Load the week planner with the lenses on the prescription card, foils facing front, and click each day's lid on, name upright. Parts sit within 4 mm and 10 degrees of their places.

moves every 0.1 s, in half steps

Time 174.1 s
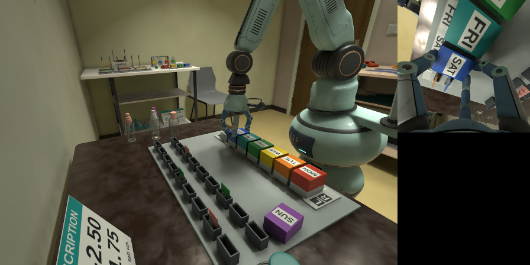C524 R532575423499600498410498457053t500443647i516516647m484516646e573437431

R502510499
R502502499
R502496499
R500496500
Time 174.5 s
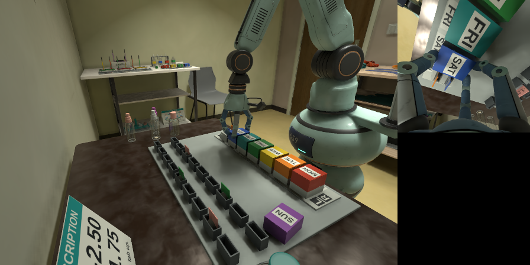C524 R532575423499600498410498457053t500443648i516516648m483516647e574436431

hold
R500496500
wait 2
Rt500510499i499495499m501495500
R500498500t500504500i500497500m500497500
R500500500t500499500i501500500m500500499
Rt500498500i502501499m498501499
Rt500497500i504502499m496502499
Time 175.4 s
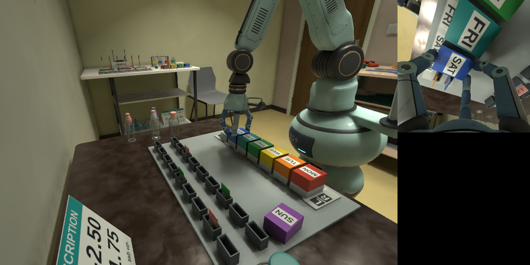C524 R532575423498600497410497457057t500440647i517518648m483518647e574436431

Rt500489500i520507499m479508500
Rt500477499i542518497m460517498
Rt500489500i533513499m468513499
Rt500498499i519507499m482507499
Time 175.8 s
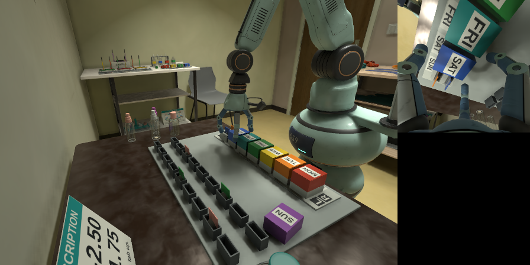C524 R532575423498600497410497457115t500421647i550531647m451531647e575436431

Rt500506500m495501500
Rt500507499
R500494500t500509499
R502486499t500509500m500499500
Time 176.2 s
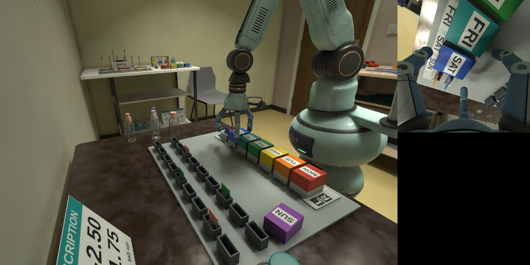C524 R532574423498600497410497457113t500433646i555532647m446532647e575436431

R502474481t500506500
R500464455
R501472426500496500500
R503488404500494500500
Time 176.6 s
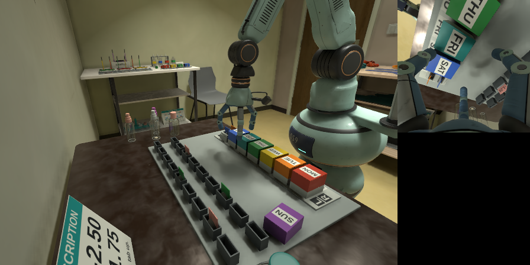C524 R532568413498600498410497456110t500437647i555532647m446531647e580433428

R502500394502494499500
R502502389501494497500
R502500389499494498500
R504500393497494499500
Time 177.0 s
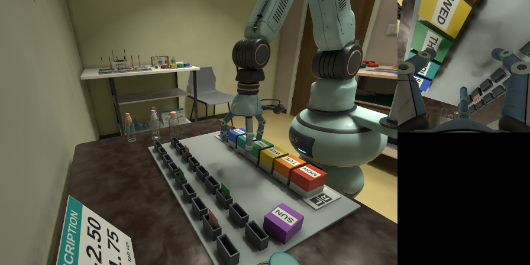C524 R533568387499600499412499452110t500437647i555532647m446531647e578436418

R503500391498492501500
R502500392500492500500
R503500391499494498500
R503500391499494498500
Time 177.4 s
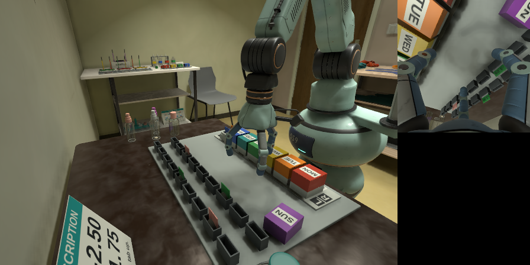C524 R534568363500600500415499447110t500437647i555532647m446531647e577441407

R503500391499494498500
R502502392500494500500
R502502392500492500500
R504500393499492498500
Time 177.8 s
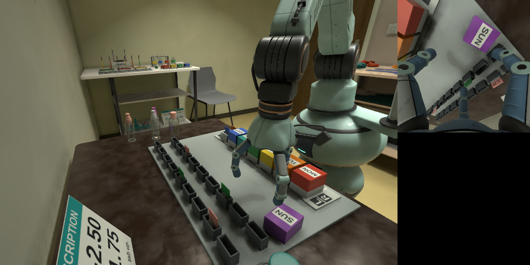C524 R535568339500600501418501443110t500437647i555532647m446531647e576449393

R503502400
R502506414498496501500
R501506444
R500504478
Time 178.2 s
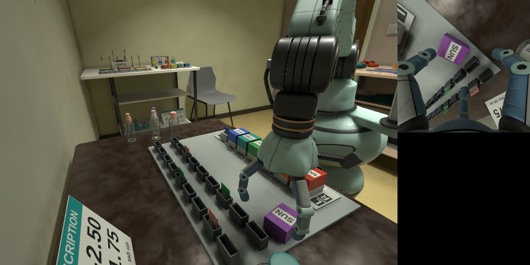C524 R535569323500600501419501441110t500437647i555532647m446531647e575458383

hold
hold
Rt500496500i497498500m503499500
Rt500491500i481489500m519489500
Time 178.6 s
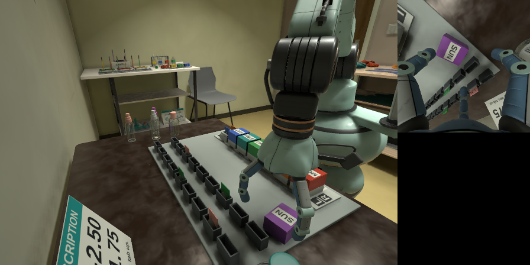C524 R535569323500600500419500441109t500435647i553531647m448530647e575458383

Ri484491502m516491502
Rt500493500i487492502m514492502
Rt500495500i488493501m512493501
Ri487492500m513492500
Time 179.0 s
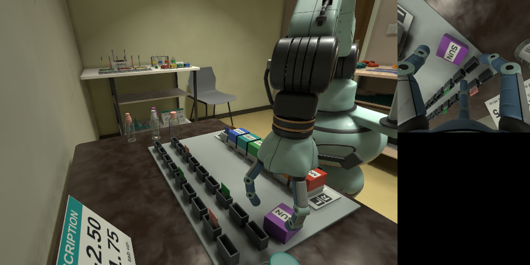C524 R535569323500600500419500441089t500426647i536521649m465521649e575458383

Rt500497500i487492499m513492499
Ri487492498m513492498
Rt500498500i489494498m511494498
hold
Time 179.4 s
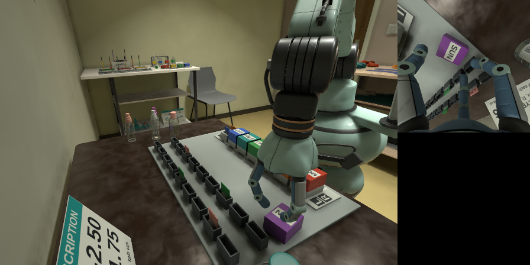C524 R535569323500600500419500441067t500423647i521512647m480511647e575458383

hold
Ri498499500
R500504500t500498500
R498526501
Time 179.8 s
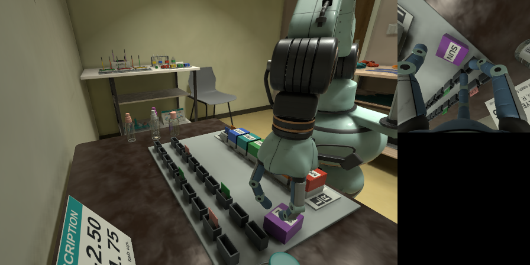C524 R535570323500600500419500441063t500421647i517510647m483510647e575458383

R498550501
R498552501
R500540500
R500528500
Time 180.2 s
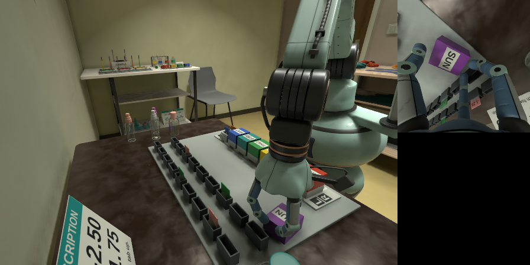C524 R535580323500600500419500441063t500420647i517510647m483510646e573463380

R500518500
R500508500
hold
hold
R500500500t500506500
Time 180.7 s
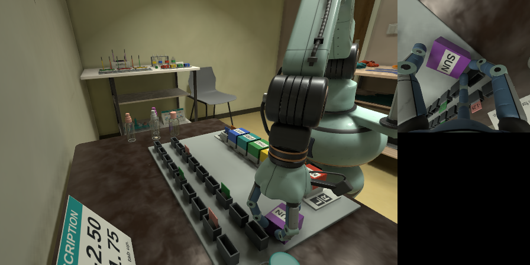C524 R535582323500600500419500441063t500420647i517510647m483510646e572464379

Rt500513503
Rt500514503
Rt500513502
Rt500512501
